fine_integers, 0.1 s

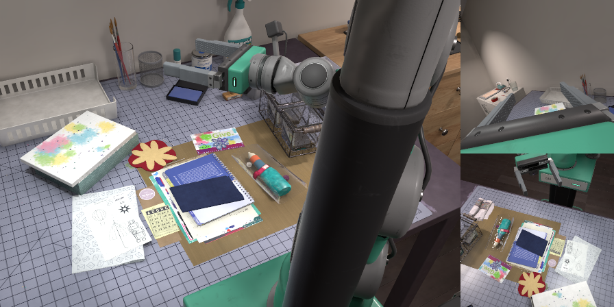R 527 21 1181, 80 60 -8, 59 -80 -5, 110. Camera -202 325 1624, 65 -37 -66, -46 -89 4
52693,2072,118130,-19344,-5853,-17522,10955

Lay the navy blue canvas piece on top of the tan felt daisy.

52198,1020,114893,-20239,-5382,-17217,7855
